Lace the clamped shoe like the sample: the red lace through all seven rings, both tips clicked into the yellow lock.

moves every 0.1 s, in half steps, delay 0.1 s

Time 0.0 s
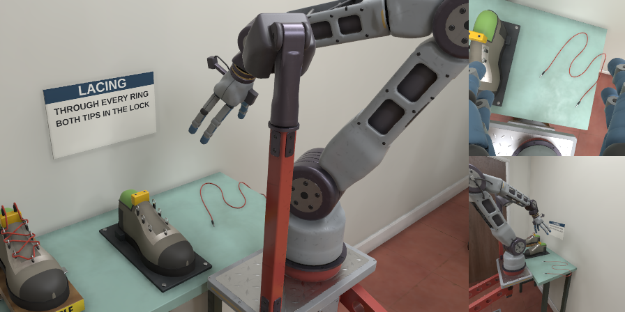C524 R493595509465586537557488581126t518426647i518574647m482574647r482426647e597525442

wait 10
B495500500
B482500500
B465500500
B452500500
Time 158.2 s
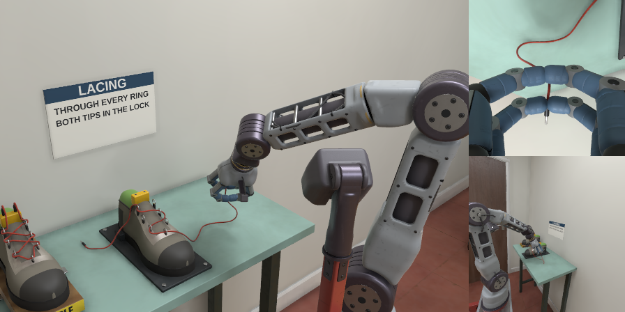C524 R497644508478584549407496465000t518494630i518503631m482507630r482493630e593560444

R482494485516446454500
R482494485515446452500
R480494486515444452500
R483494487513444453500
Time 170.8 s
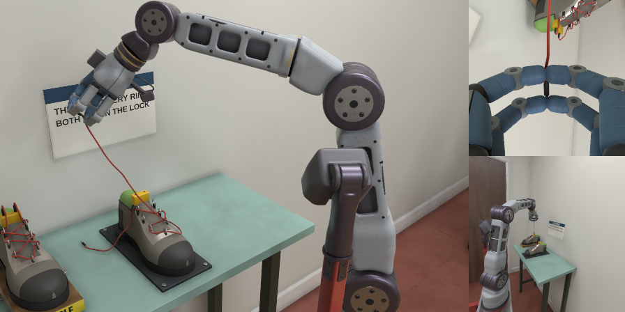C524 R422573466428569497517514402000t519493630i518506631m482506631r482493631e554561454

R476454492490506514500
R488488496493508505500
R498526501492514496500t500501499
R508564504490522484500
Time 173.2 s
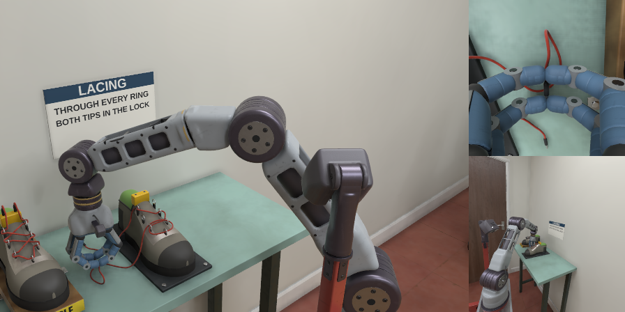C524 R423668467503600493416498445000t519493630i518506630m482506631r482493631e511582460

R477520536
R486512522
hold
hold
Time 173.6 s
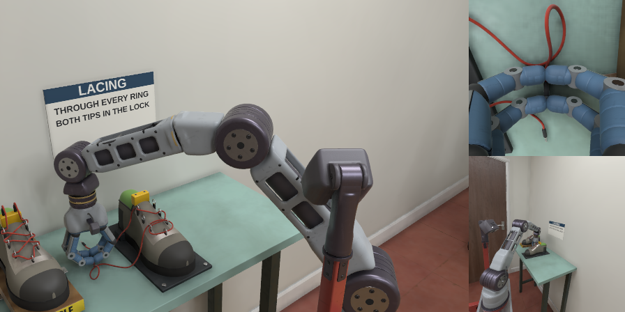C524 R419671473503600493416499445000t519493630i518506630m482506631r482493631e507586463

hold
hold
Ri500498499
Rt500497500i500503500m500500498r500500498
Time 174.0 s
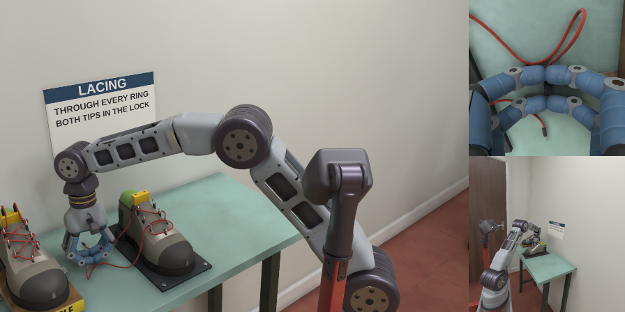C524 R419671473503600493416498445000t519493630i518506630m482506631r482493631e507586462

Rt500490501i500510501m500507499r500494499
Rt500487501i500514501m500511500r500490500
hold
Rt500496500r500494500
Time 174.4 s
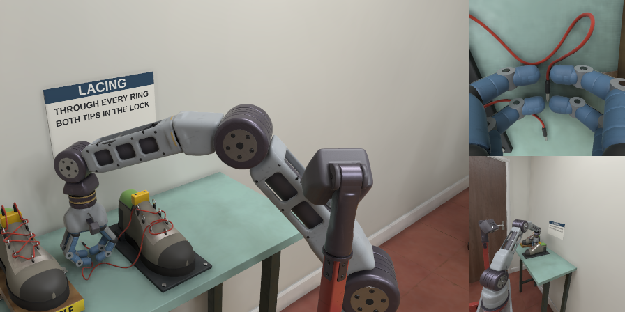C524 R419671473503600493416498445018t519482631i518516631m482514631r482486631e507586462

Ri500502500m500503500
Rt500501500
Ri500499500
Rt500501500
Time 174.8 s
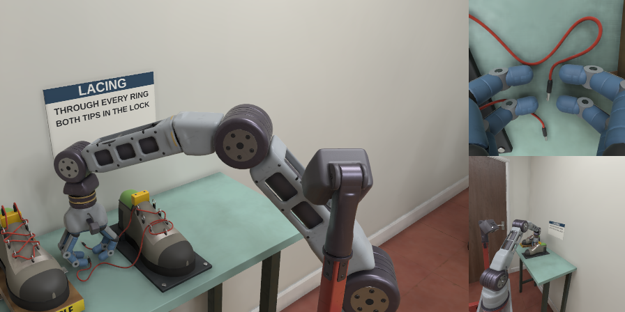C524 R419671473503600493416498445024t519480631i518520631m482518631r482482630e507586462

R500498500
R501490497t500501500
R502486495504500501500i500499500
R507492489510500505500
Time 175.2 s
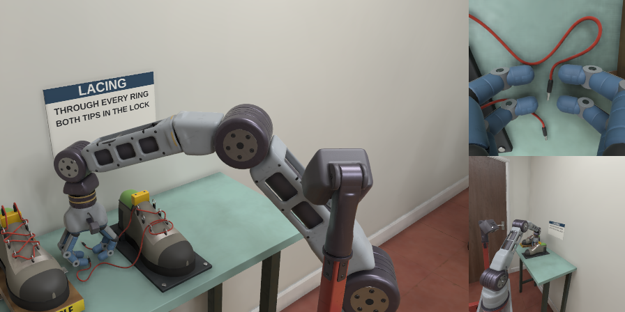C524 R419670473503600493416499445022t519481631i518519631m482518631r482482630e508585462

R510500486513500506500
R507502489
hold
hold
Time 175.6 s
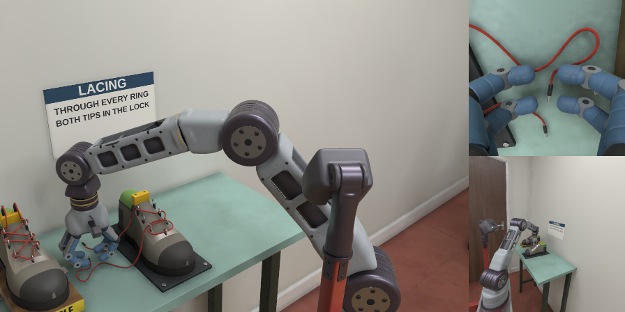C524 R420670471500600500416500445021t519482631i518518631m482518631r482482630e511583459

hold
R501506491500512500500
R500512483500524500500
R500516481500526500500
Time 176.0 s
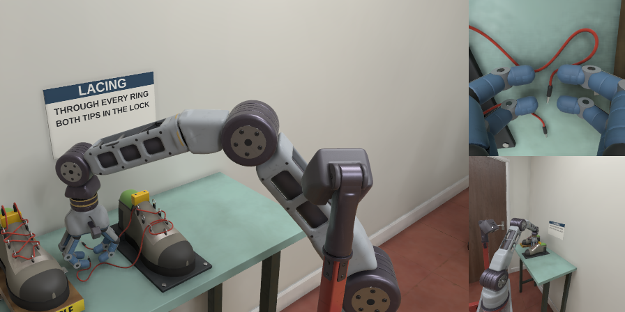C524 R420671470500600500413500450021t519482631i518518631m482518631r482482630e510583459

R499516485500522500500
R500516489500514500500
R500514494
hold
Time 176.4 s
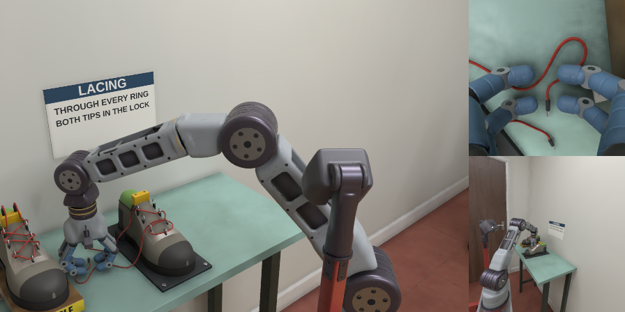C524 R420674467500600500408500462020t519482631i518518630m482518631r482482630e510583458

hold
hold
R502502499t500502500i500499501m500498500r500501500
R502498499t500505500i500496501m500495500r500505500
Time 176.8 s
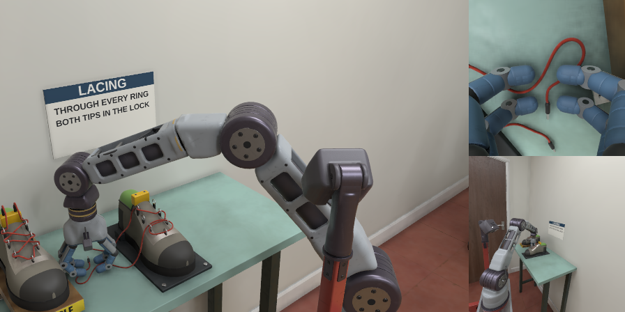C524 R420674467500600499407499462020t519482631i518517630m482518631r482482630e510583458

Rm500495500
R500502500t500504500i500495500m500495500r500505500
Rt500503500i500495500m500495500r500505500
Rt500503500i500495500m500495500r500505500
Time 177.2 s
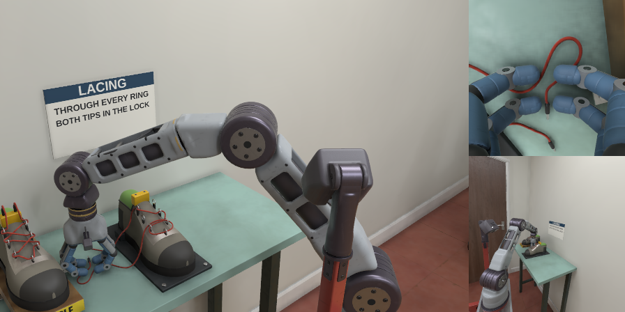C524 R420674467500600500408500462011t519487631i518513630m482513631r482487630e510583458

Rt500503500i500495500m500495500r500505500
Rt500504500i500495500m500495500r500505500
Rt500504500i500496501m500495500r500505500
Rt500504500i500496501m500500499r500506500
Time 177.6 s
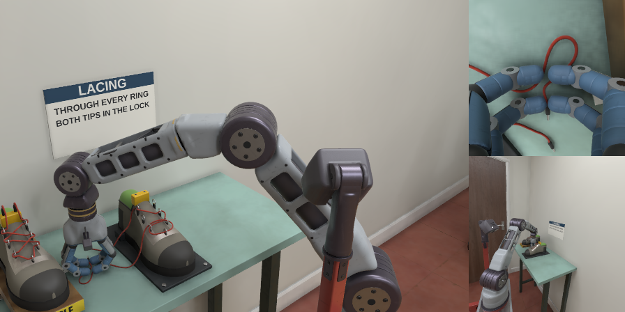C524 R420674467500600500408500462001t519491631i518508630m482508632r482492631e510583458

Rt500505500i500496501m500500499r500501499
Rt500505499i500495500
Rt500505499i500497500
Rt500503497i500495497m500494497r500507497
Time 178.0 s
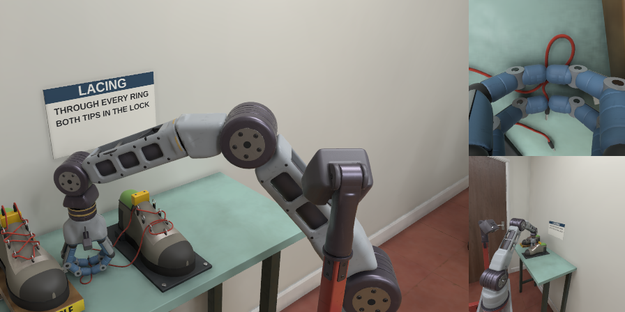C524 R420673467500600499408500462000t519494632i518507632m482509631r482492631e510583458

Rt500504496i500493496m500493496r500508496
Rr500508496
hold
hold
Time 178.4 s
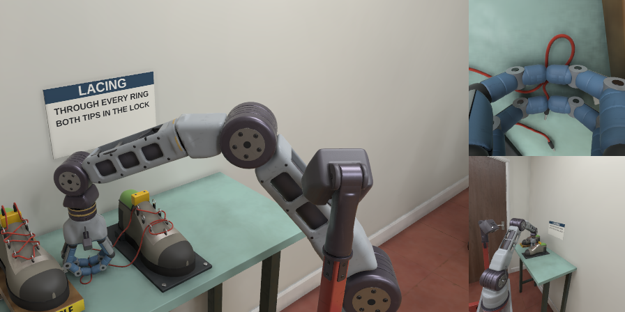C524 R420674467500600499408500462000t519494631i518506631m482508631r482494631e510583458

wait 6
R503498501
R503492501
R500484500
R498476501
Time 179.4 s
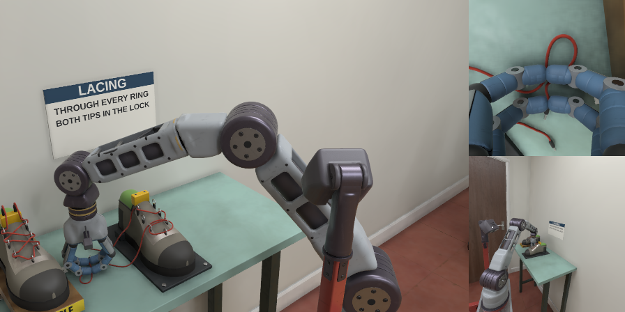C524 R420673467500600500408500462000t519494632i518506631m482508631r482494631e510583458

R500476500
R500480500
R500488500
hold
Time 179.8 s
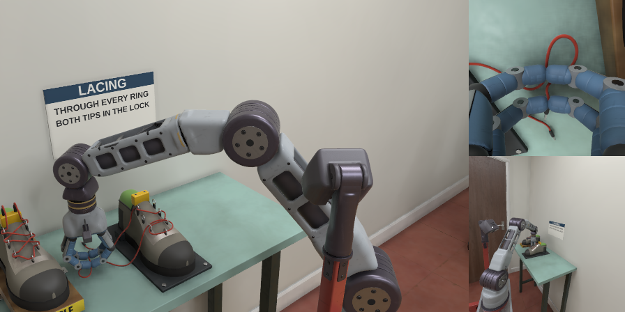C524 R420668467500600500408500462000t519494632i518506631m482508631r482494631e511582458

R500500500
hold
hold
R504476499501506504500
R508452497501514508500
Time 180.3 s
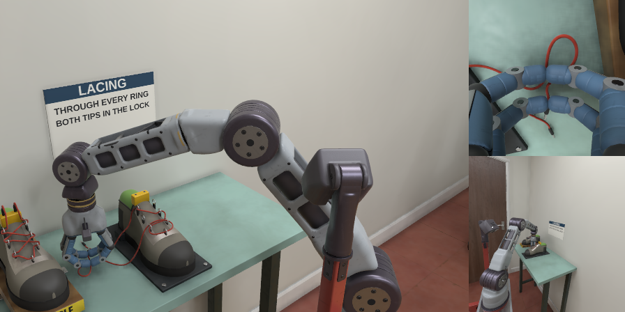C524 R420667467499600500407499463000t519494632i518506631m482508631r482494631e512581458

R516436492498530518500
R524442489497546527500
R533440486497558535500
R535444485496562537500
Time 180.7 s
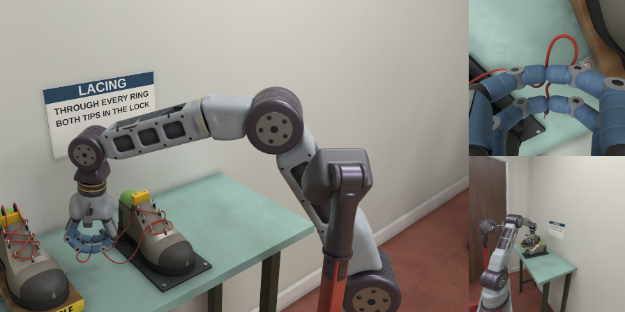C524 R424654465482598501402483491000t519494632i518506631m482508631r482494631e527572455

R535444485494564538500
R535448485496564537500
R536452489496562536500
R540462499497558533500
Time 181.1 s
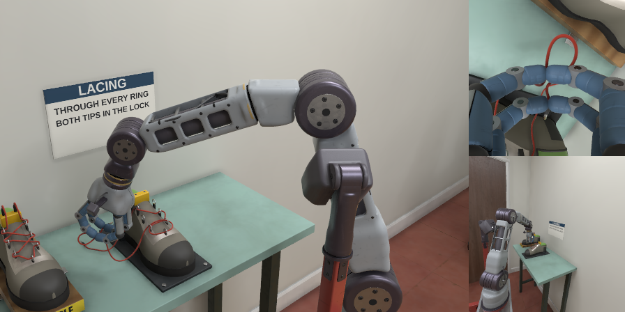C524 R431644463460591512415458534000t519494632i518506631m482508631r482494631e547563452

R544482512497548527500
R544500523498534520500
R536514530499518509500
R525516527
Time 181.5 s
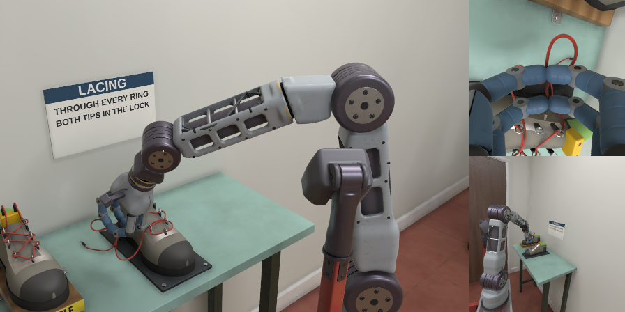C524 R439642467451585522433448554000t519494632i518506631m482508631r482494631e559560451

R512512517500502500500
R506504506
hold
R500500500
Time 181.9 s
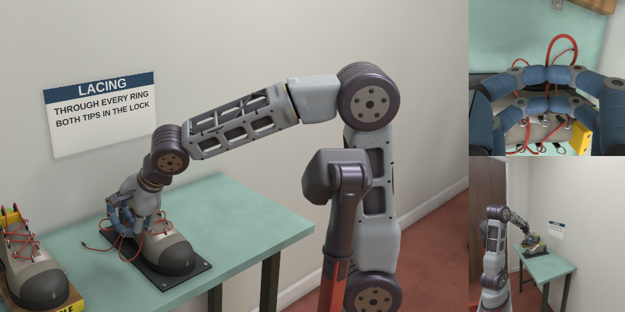C524 R441644469452585522434448554000t519494632i518506631m482508631r482494631e561560451

hold
R501502502
R503504508499498498500
R507508513501498497500
R510508516
R510508516
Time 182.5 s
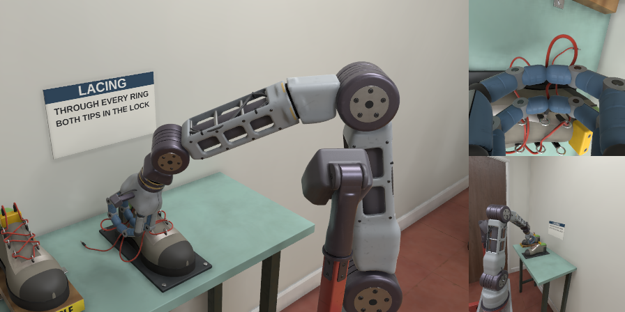C524 R442645471452585522433449554000t519494632i518506631m482508631r482494631e561560451

R509506514
R508506510
R506502506
R503502503
